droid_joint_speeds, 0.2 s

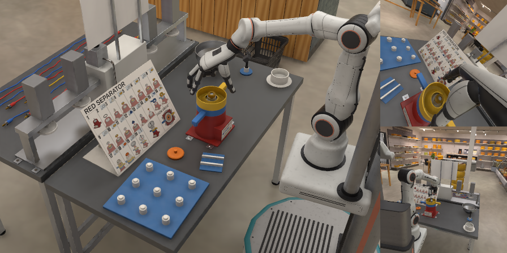R joints 18 -8 121 21 49 -72, 539 -51 984, -1 0 -100, 94 35 -1, 136, tips 21 -15 175, 34 147 178, 9 149 178, -14 57 94, -31 55 85. Torso joints 424. Base. Camera 53 1395 2086, 28 -71 -65, -93 -37 0

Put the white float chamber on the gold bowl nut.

[0.00, -0.06, -0.15, -0.18, 0.21, 0.11, 0.00, 0.000, 0.000, 0.000, 0.000, 0.000, 0.000, 0.000, 0.000, 0.000, 0.000, 0.000, 0.000, 0.000, 0.000, 0.000, 0.000, 0.000, 0.000, 0.00]
